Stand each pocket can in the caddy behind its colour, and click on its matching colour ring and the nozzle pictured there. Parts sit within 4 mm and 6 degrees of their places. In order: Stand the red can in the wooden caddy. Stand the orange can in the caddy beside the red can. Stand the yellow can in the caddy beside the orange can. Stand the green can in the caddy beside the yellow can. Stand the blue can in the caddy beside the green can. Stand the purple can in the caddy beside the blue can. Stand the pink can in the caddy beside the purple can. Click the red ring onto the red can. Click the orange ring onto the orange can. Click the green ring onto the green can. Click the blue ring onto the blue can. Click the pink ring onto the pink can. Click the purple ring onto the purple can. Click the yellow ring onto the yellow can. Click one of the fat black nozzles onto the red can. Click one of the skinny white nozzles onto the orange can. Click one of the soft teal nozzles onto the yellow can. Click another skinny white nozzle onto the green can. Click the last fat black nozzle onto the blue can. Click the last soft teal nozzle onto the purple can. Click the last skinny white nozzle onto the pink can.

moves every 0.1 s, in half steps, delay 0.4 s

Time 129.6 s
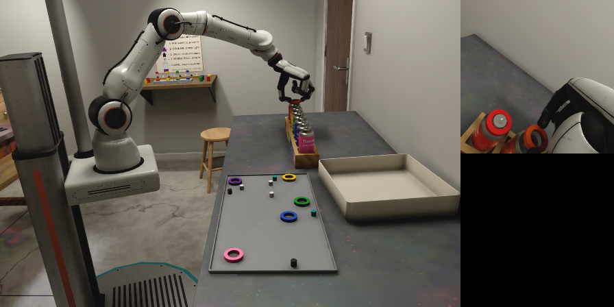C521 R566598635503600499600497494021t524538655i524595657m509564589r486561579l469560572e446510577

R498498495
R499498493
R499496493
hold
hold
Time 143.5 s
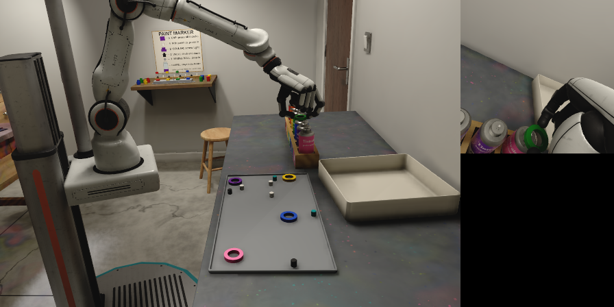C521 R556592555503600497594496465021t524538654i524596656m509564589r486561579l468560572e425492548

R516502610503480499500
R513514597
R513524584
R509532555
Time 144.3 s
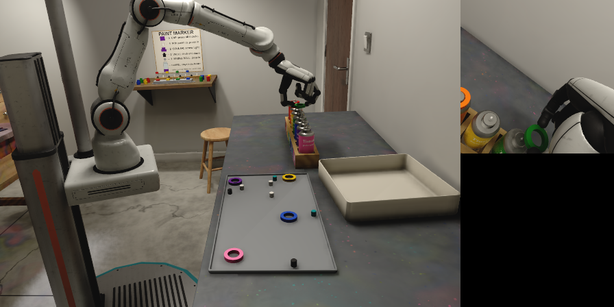C521 R563595599503600499600497494021t524538654i524596656m509564589r486561579l468560572e436498559

hold
hold
hold
hold
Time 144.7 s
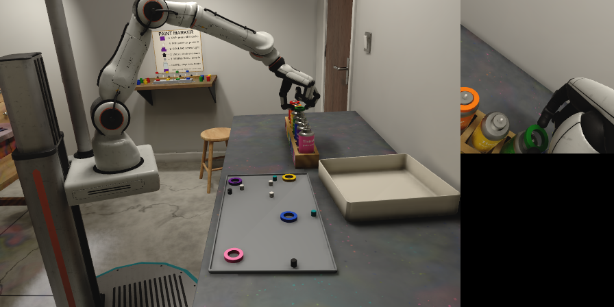C521 R563598601503600499600497494021t524538654i524596656m509564589r486561579l468560572e438499561

R498498495
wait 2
R498498499
hold
R498500499
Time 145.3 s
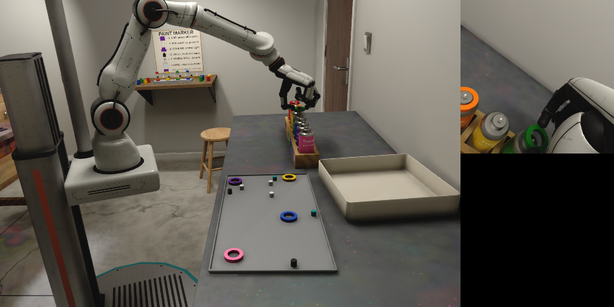C521 R563598601503600500600497494021t524538654i524596656m509564589r486561579l468560572e438499561

R497506501
R497510501
R498512499
R498512499
R498514499
R500512500
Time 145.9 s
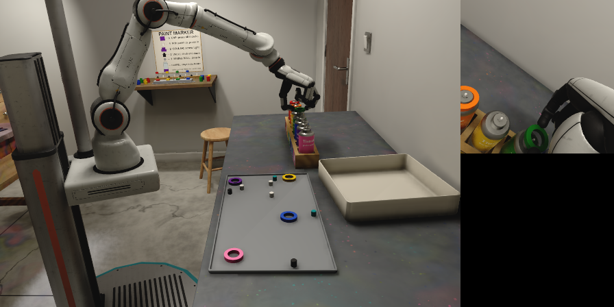C521 R563599601503600500600497494021t524538654i524596656m509564589r486561579l468560572e438499561

R499508497
R499504497
hold
hold
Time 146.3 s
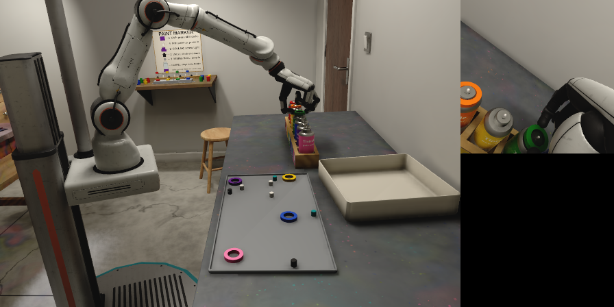C521 R563602601503600500600497494021t524538654i524596656m509564589r486561579l468560572e439500561

R498502499t500502500i500498500
Rt500500501i500500501
Rt500499500i500501500
Rt500498500i500502500
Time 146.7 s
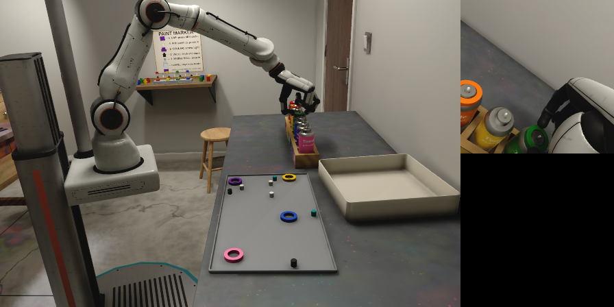C521 R563603601503600500600497494020t524538654i524595656m509564589r486561579l468560572e439500562

R498496499t500498499i500503499
R499490497t500498500i500502500
R499484497
R497486496t500498500m500498507r500498506l501498505
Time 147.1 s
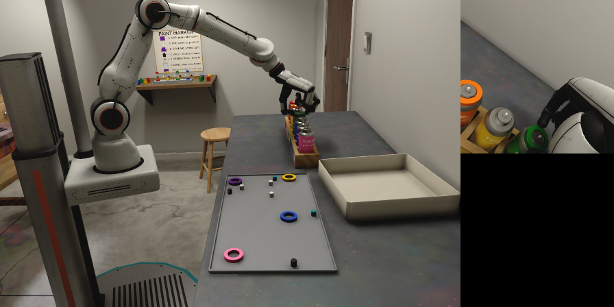C521 R563603601503600500600497494022t524537654i524596656m509564589r486561579l468560572e439500562

R497488496t500499500i499501500m500499508r500498505l501496507
R497492496m500500508r500497509l502496506
R499494497m500500508r500500505l501499505
Ri500500501m500499507r500500505l501500505
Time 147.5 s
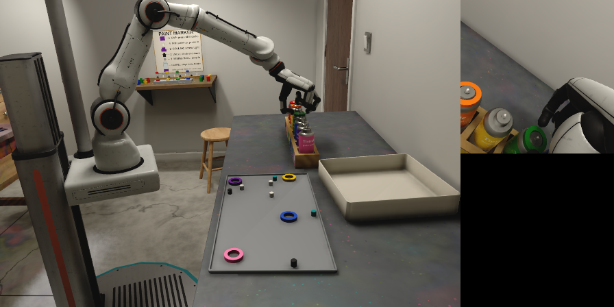C521 R564602601503600500600497494025t524535654i524599656m509564589r486561579l468560572e439500561

Rm500499506r500500503
R498498499r500500503
Rt500504500i500497500r500499503l500500502
Rt501506501i501495500
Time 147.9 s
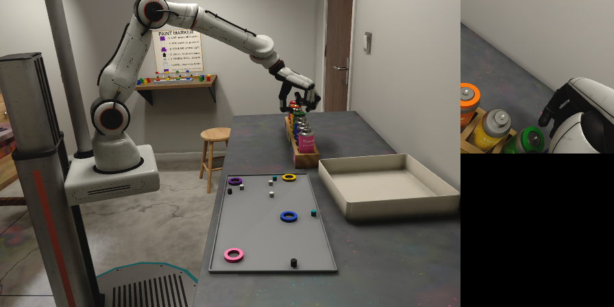C521 R563601601503600500600497494026t524534654i524600656m509562601r486559589l470556580e438499561

R498500499i501495500r500499502
Rt500503500i500495500
Rt500502500i500496500
hold
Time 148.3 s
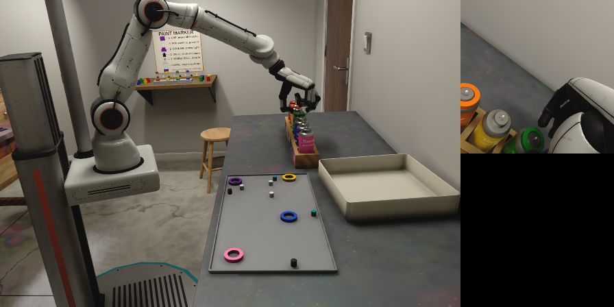C521 R563601601503600500600497494023t524536654i524598657m509562605r486558593l470556584e438499561

Rt500499500i500499500
R499502497t500500499i501497499m500500499r500500498l501500499
R499508497i500499500m499500500r499500500l501500500
R499516497i500498499
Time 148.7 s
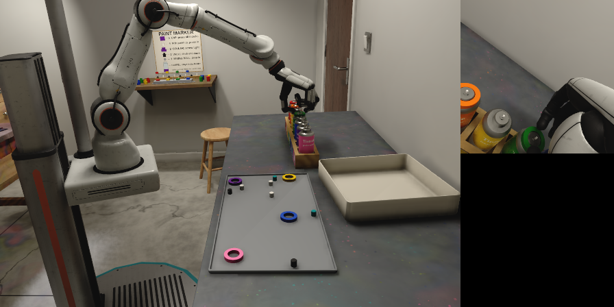C521 R563601601503600500600497494015t524540655i524592657m509562605r486557594l470556585e439499561

R496524498t500502501i499501501m500500501r500500501
R495534497i499502501
R495542497
R495546496t501500501i500500501m500500499r500500499l500500499
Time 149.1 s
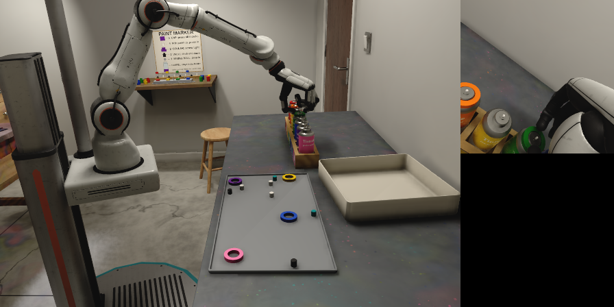C521 R564601601504600500600496494014t524541654i525590656m509562605r486557593l470556584e439500561

R495548496i500499502m500500496r500500496l500500496
R495546496498500504500m500499495
Rm500500495r500500496l501501496
Rm500500496r500500496l501501497
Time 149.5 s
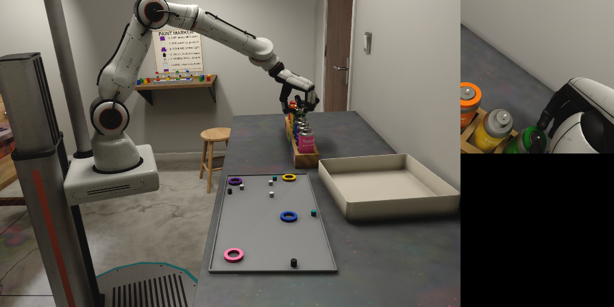C521 R564602601505600500600495494011t523543652i525590654m509562605r486557594l470556585e439500561

hold
R495542497m500500497r500501498l500501498
R495530497t501498504i499503503m500501500r500501500l500500501
R495516497t500493504i498508503m500500505r500500503l500499502
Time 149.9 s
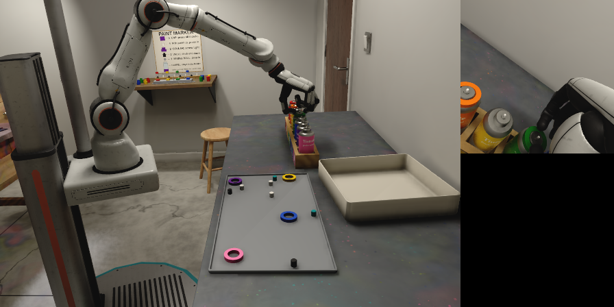C521 R564603601505600501600495494012t523542651i525589653m509561600r486557589l470556580e439500561

R495504496t500490504i498511503m500500508r500498505l500499502
R495490496t500489503i498512503m500500503l500500502
R496476494t500489503i498510502m500500504r499500503l500500502
R494462488i499503500r499501502l500500502
